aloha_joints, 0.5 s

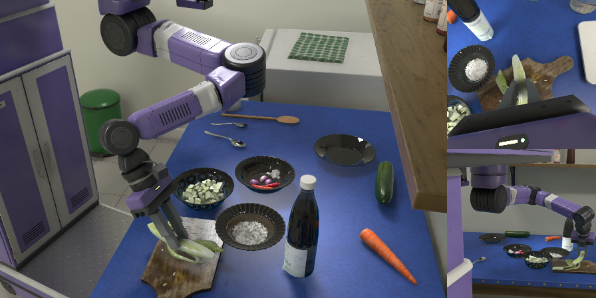R joints 3 87 102 117 -58 -96 57, 674 -356 84, 48 1 -88, 2 -100 0, 23. Torso joints 345. Camera 1119 -959 775, -40 75 -53, 88 47 -1
[0.046, 1.513, 1.785, 2.047, -1.004, -1.682, 0.996, 0.21, 0.345]

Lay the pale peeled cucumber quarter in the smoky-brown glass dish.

[0.040, 1.520, 1.775, 2.056, -1.014, -1.689, 0.999, 0.19, 0.345]
